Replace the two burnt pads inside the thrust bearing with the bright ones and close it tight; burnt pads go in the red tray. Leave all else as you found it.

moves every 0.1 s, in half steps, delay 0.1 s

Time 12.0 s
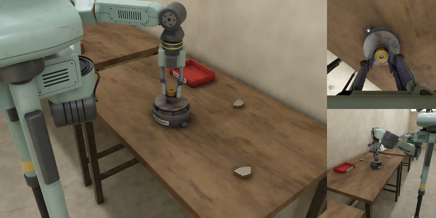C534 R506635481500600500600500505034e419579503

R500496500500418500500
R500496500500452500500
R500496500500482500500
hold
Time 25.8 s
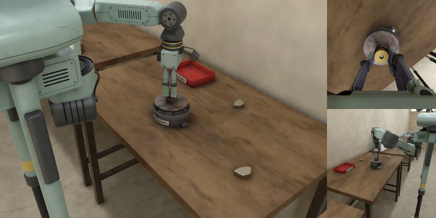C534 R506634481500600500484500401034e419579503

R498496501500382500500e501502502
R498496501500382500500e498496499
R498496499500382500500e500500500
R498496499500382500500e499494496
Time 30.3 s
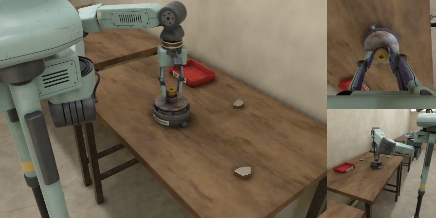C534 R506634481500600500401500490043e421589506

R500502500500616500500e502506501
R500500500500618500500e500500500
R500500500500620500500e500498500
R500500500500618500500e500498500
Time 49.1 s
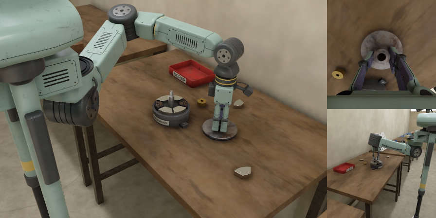C534 R546654461500600500479500402040e467586504

hold
hold
R500500500500500500515
hold
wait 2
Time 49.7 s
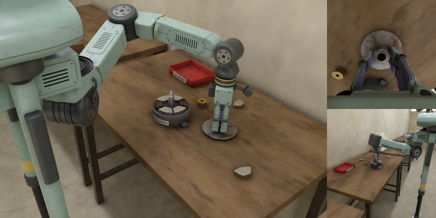C534 R546654461500600500479500402044e467586504

hold
hold
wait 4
R499502498
hold
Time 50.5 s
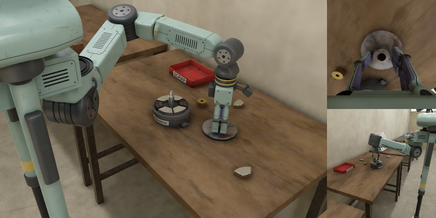C534 R546655461500600500479500402055e467587504

hold
hold
R500488500
R500472500
R500444500502500499500
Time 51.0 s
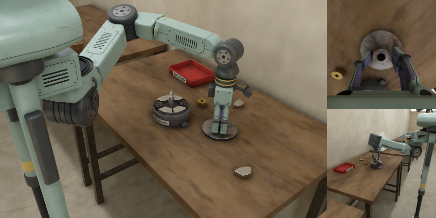C534 R546654461500600500479500402055e467586504

R499424502504502499500
R485418505504510499500
R467418510504522499479
R437434521504540501500e436490511
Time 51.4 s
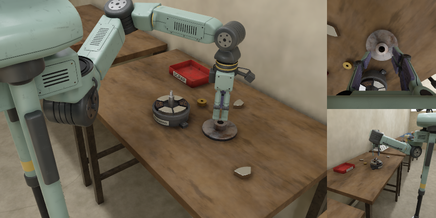C534 R545640461501600502476502403055e465579502

R409452531504560501500
R391470539502574499500
R385482541502578499500
R379488542502582499500e369546510
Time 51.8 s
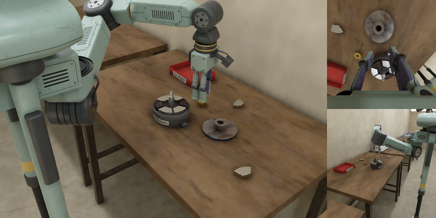C534 R528628467504600504440505420036e447580506

R381490542502580501500e362530493
R394496538501572502500e370516478
R407508532501564502500e383514470
R436524523500546500500e414510471
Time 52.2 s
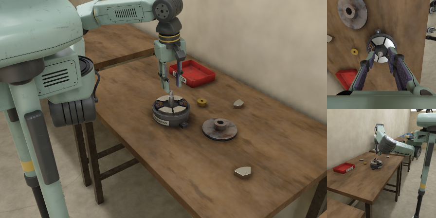C534 R504626476507600503407507465034e418588505

R463540515501528502500e449516484
R488558508501514502500
R501566502
R504556501
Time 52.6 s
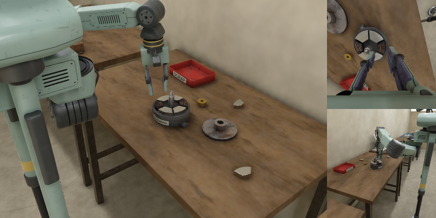C534 R495634480507600501401507489034e405592502

R504536501
R502516499
hold
R500500500
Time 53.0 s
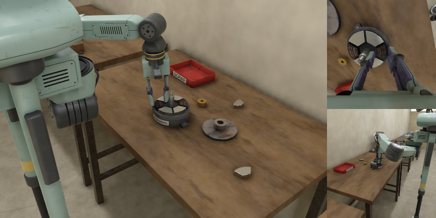C534 R495643480507600501401507489034e405596503

hold
R500502500
R500508500
R500514500
R500516500
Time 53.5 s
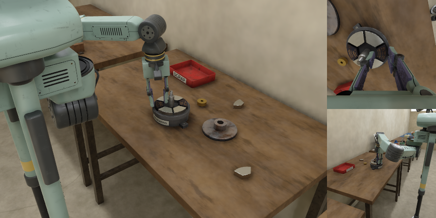C534 R495644480507600501401507489034e405597503

R500516500
R500510500
hold
hold
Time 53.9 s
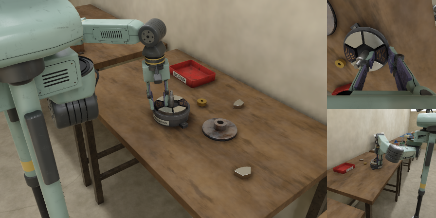C534 R495646480507600501401507489034e405598503

R500500500498500501466
hold
hold
hold
hold
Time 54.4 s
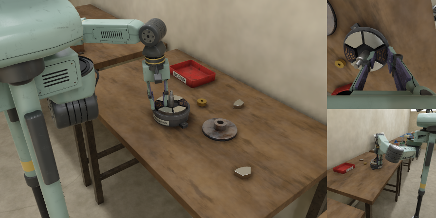C534 R495646480507600501401507489030e405598503

hold
hold
hold
R500486500
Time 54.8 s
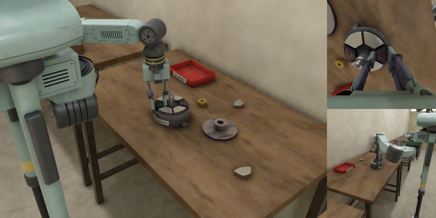C534 R495646480507600501401507489029e405598503

R498470501
R496442501
R496420501
R497420503500498500500
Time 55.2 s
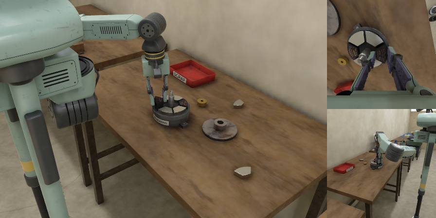C534 R495640480507600501401507489029e405595502

R501432510500494500500
R511456536500480500500
R523478564500462500500
R533502590500448500500
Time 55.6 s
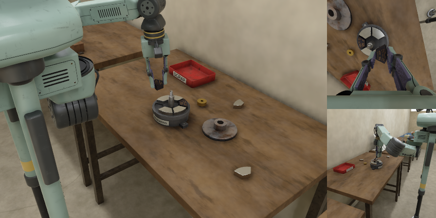C534 R496626483507600501402507482029e406588501

R538516608502438499500
R542524615502432499500
R544528618502430499500
R544528618502430499500
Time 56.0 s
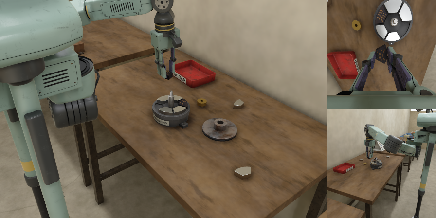C534 R504628505505600503419506442029e412585502

R544528620504430499500
R545528622504430499500
R544528620504432499500
R544528620502432499500
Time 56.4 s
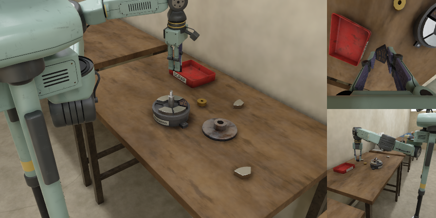C534 R513634530502600505458506409029e425584506

R543528617504432499500
R539530603504438499500
R530528581504452501500
R520526553502470501500
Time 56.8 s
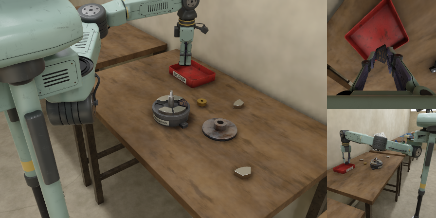C534 R522640554500600506505506400029e443588508

R512522528502484499500
R505514511
hold
hold
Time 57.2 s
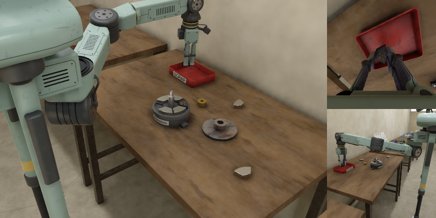C534 R525644562498600506520507402029e450591509

R499512502
R497526505
R497542505
R499546502
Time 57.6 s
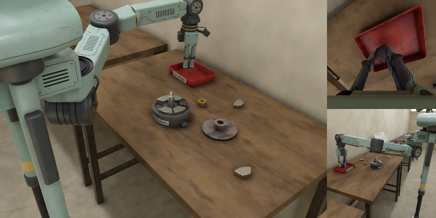C534 R525648562499600507520507402029e450592509

R499538502
R500524500
R500510500
hold
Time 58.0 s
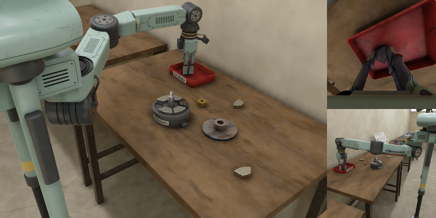C534 R524655563498600507520507402029e449596510

hold
hold
R500500500500500500511
hold
hold
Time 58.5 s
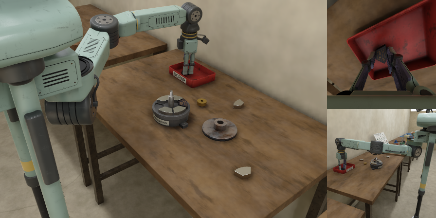C534 R524655563498600507520507402030e449596510

hold
hold
hold
R500490500
R500476500
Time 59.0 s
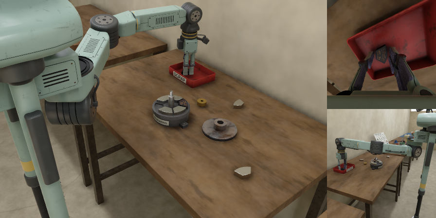C534 R524655563498600507520507402040e449596510

R499462498500498500500
R499456490500494500494
R499458467500484500500
R497464440500470500500
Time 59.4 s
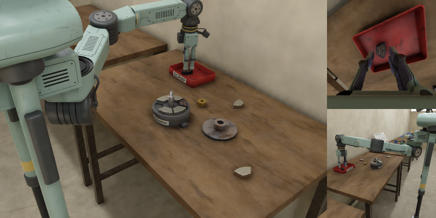C534 R524647561498600507523507403036e449593509

R494466416500454500500
R493470398500444500500
R494472387500440500500
R494472381498438501500
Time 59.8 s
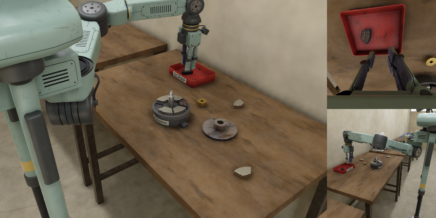C534 R523641542496600507554508416034e442585508

R494472381498436501500e476476490
R492474383498436501500e481484493
R492474383498438499500e486486494
R491472379498436499500e490490495
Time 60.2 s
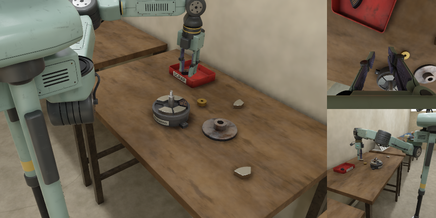C534 R521635517494600505586508450034e436579505

R492474381496436501500e496486493
R493478385496438501500e504496499
R494484397498446501500e506494498
R494496416498456501500e505492496
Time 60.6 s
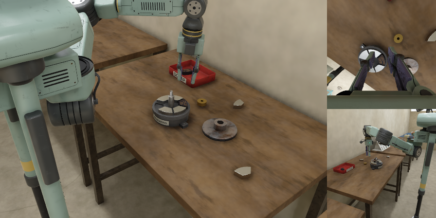C534 R519629493493600502599507492034e434576504

R494512443498470501500e506510505
R495528470498484499500e505536515
R496548487498492499500e501544518
R494560495
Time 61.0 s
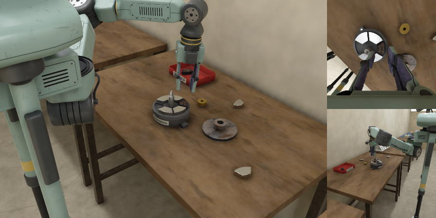C534 R518633483493600500599507511034e435578505

R496550499498500501500
R496532499
R499516498
hold
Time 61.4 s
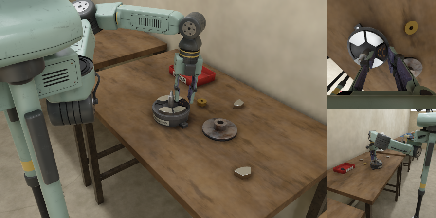C534 R517643482493600499599507512034e434584507

hold
hold
R498506501
R499514502
R501518502
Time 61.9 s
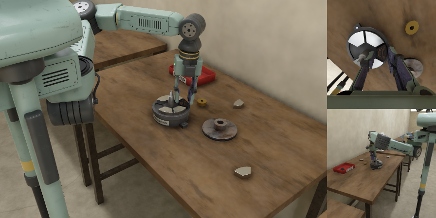C534 R517644482493600499599507512034e434584507

R500516500
R499510498
hold
hold
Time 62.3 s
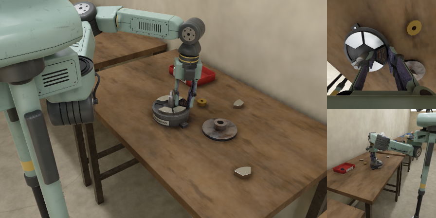C534 R517647482493600499599507512034e434586507

R500500500500500500466
hold
hold
hold
hold
